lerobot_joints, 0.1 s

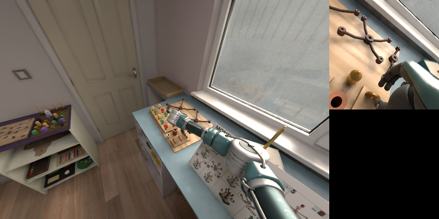R joints 73 1 -90 62 37 -93 107, 647 48 971, 2 -3 -100, 72 -69 4, 24, tips 16 28 123, 24 66 124, 6 67 124, -10 40 65, -21 39 59. Torso joints 815. Base. Head 19 38. Camera 137 27 1549, 75 26 -61, 33 -94 0
{"j1.pos": 72.8, "j2.pos": 1.2, "j3.pos": -89.7, "j4.pos": 61.6, "j5.pos": 37.1, "j6.pos": -93.3, "j7.pos": 106.5, "grip.pos": 25, "thumb_x.pos": 15.7, "thumb_y.pos": 28.0, "thumb_z.pos": 123.5, "index_x.pos": 23.6, "index_y.pos": 66.0, "index_z.pos": 124.4, "middle_x.pos": 5.9, "middle_y.pos": 67.2, "middle_z.pos": 124.1, "ring_x.pos": -9.9, "ring_y.pos": 40.4, "ring_z.pos": 65.0, "little_x.pos": -21.1, "little_y.pos": 38.9, "little_z.pos": 58.6, "t1.pos": 814.7, "forward.pos": 0.0, "left.pos": 0.0, "turn_left.pos": 0.0, "pan.pos": 19.2, "tilt.pos": 37.7}

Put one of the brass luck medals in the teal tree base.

{"j1.pos": 72.9, "j2.pos": 1.4, "j3.pos": -89.6, "j4.pos": 61.8, "j5.pos": 37.1, "j6.pos": -93.5, "j7.pos": 106.5, "grip.pos": 31, "thumb_x.pos": 15.1, "thumb_y.pos": 24.0, "thumb_z.pos": 124.4, "index_x.pos": 23.6, "index_y.pos": 69.6, "index_z.pos": 125.8, "middle_x.pos": 5.9, "middle_y.pos": 68.8, "middle_z.pos": 125.2, "ring_x.pos": -10.0, "ring_y.pos": 40.8, "ring_z.pos": 66.1, "little_x.pos": -20.6, "little_y.pos": 38.9, "little_z.pos": 59.6, "t1.pos": 814.8, "forward.pos": 0.0, "left.pos": 0.0, "turn_left.pos": 0.0, "pan.pos": 19.2, "tilt.pos": 37.7}
